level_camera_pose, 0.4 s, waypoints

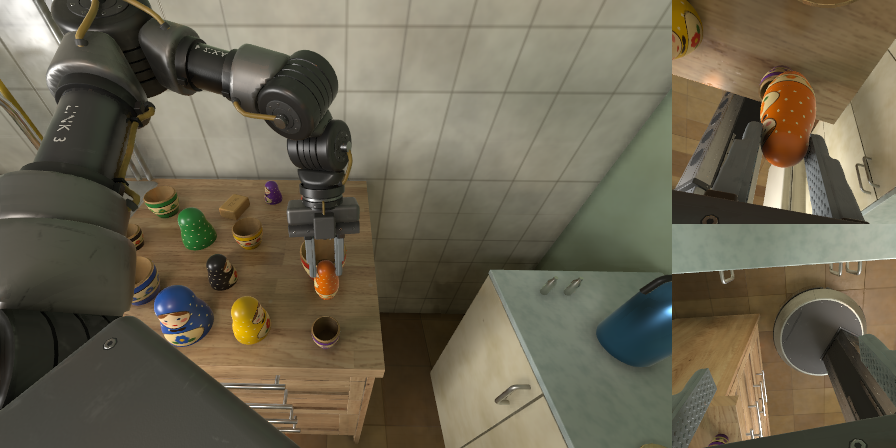R 363 262 55, 0 100 0, 14 0 -99, 110. L -18 394 311, 3 94 -34, 100 0 9, 34. Base. Head 31 43. Camera 563, 0 68 73, 100 0 0
R591565264500600500514500401110 L496599328503594466600500509034 B500500500 E500500

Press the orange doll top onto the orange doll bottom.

L495606316500594465600500498000
